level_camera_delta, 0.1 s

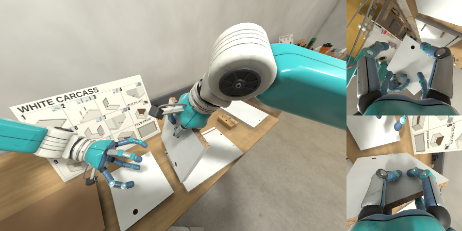R 18 239 227, -30 89 35, 42 -21 88, 18, tips 0 -15 121, 16 0 122, 0 17 123, -16 0 122. L -102 319 151, 95 30 -13, -26 94 21, 86, tips 0 50 123, 49 0 123, 0 -50 123, -55 0 123. Base. Head 2 42. Camera 481, 0 67 74, 100 0 0

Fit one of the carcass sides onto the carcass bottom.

R491511491505489485485t500533472i456502447m500454444r544501444 L500500500500500500501t500500500i501500499m500500500r505500500 B500500500
